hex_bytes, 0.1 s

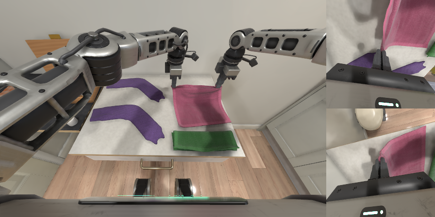R 282 363 437, 0 100 0, -1 0 -100, 3. L 54 361 438, 1 100 0, -2 0 -100, 2. Base. Head 0 52. Camera 572, 0 79 62, 100 0 0

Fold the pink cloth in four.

7FF7F9803800800800FE97FE7F980A800800800F79800800800800800
